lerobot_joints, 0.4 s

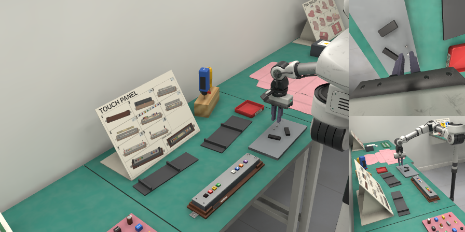R joints 93 99 -106 101 -83 73 -85, 601 -356 63, 0 1 -100, 100 0 0, 15. Torso joints 662. Base. Camera -48 893 919, 61 -60 -52, -73 -69 -6
{"j1.pos": 93.0, "j2.pos": 99.1, "j3.pos": -106.0, "j4.pos": 101.1, "j5.pos": -83.2, "j6.pos": 72.8, "j7.pos": -84.7, "grip.pos": 14, "t1.pos": 662.3, "forward.pos": 0.0, "left.pos": 0.0, "turn_left.pos": 0.0}

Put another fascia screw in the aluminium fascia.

{"j1.pos": 92.7, "j2.pos": 98.7, "j3.pos": -106.3, "j4.pos": 98.4, "j5.pos": -83.2, "j6.pos": 72.8, "j7.pos": -86.9, "grip.pos": 14, "t1.pos": 662.3, "forward.pos": -0.2, "left.pos": 0.0, "turn_left.pos": 0.0}
